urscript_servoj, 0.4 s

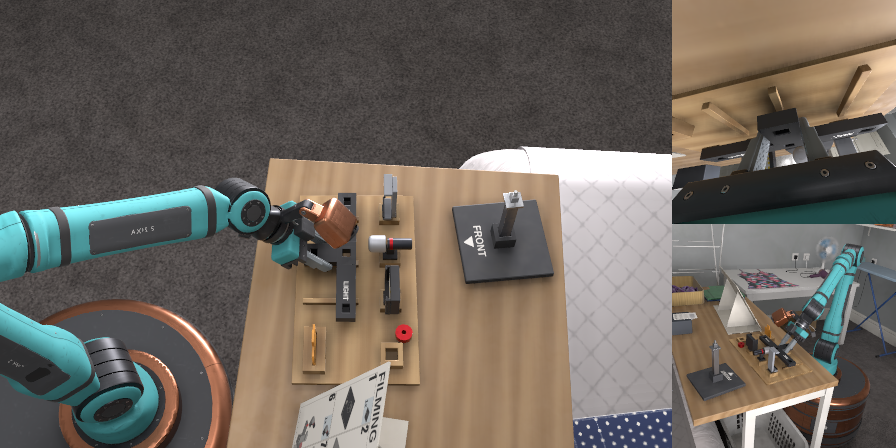R joints -22 -20 135 -32 34 51, 532 119 49, 62 -7 -78, 12 99 0, 40. Camera 502 -669 1482, 4 51 -86, 99 -11 -2
servoj([-0.3860, -0.3452, 2.3522, -0.5663, 0.5972, 0.8929])
rq_move(163)

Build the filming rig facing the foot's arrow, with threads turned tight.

servoj([-0.3875, -0.3539, 2.3356, -0.5563, 0.6164, 0.8784])
rq_move(186)
